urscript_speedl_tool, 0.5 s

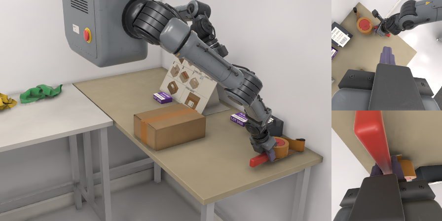R 427 940 1640, 38 87 33, -66 0 75, 26. L 242 606 1667, 50 82 -29, -50 0 -87, 0. Base. Camera 972, 0 41 91, 100 -1 0

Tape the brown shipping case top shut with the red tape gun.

speedl(in_tool([0.008, 0.000, 0.016, 0.01, 0.01, 0.01]), a=5) # right
rq_move(92) # right
speedl(in_tool([0.000, 0.000, 0.000, 0.00, 0.00, 0.00]), a=5) # left
rq_move(255) # left
set_base([0.000, 0.000, 0.000])
